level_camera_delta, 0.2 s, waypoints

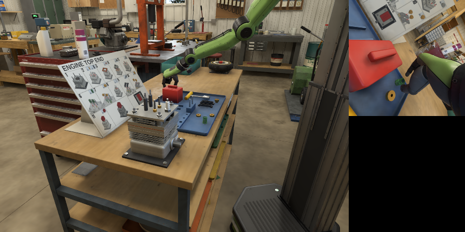R -29 374 1215, -4 95 31, -100 -5 4, 16, tips 15 25 124, 15 69 126, 7 43 75, -10 40 66. Base. Camera 1240, 0 42 91, 100 1 0

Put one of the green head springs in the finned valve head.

R500510499500499500501t500500500i500500500r500500500 B500500500
